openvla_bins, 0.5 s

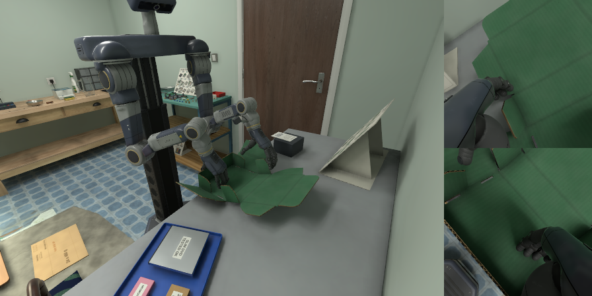R -38 119 868, -25 70 67, 88 45 -14, 80, tips 15 -1 124, 21 94 125, 4 94 125, -13 95 121, -28 95 107. L 146 55 893, -17 88 44, -77 -40 49, 96, tips 15 25 116, 21 -119 116, 4 -119 118, -12 -120 114, -28 -115 94. Base. Camera 1305, -5 -90 -44

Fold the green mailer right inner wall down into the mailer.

128 128 128 128 128 128 202 128 128 128 128 128 128 128 128 128 128 128 129 128 128 128 111 116 139 128 128 128 255 128 128 128 128 128 128 128 128 128 128 128 128 128 128 128 128 128 128
